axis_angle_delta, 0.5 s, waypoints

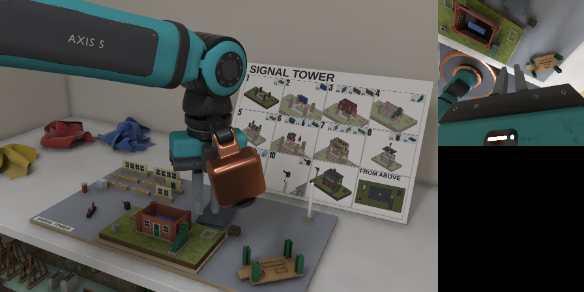R 502 -289 118, 0 1 -100, 52 -85 -1, 15. Camera -62 -475 450, 89 27 -36, 29 -96 2

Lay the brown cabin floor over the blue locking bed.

position: 1.1 -7.0 0.0; rotation: 0.00 -0.01 1.00 60.0
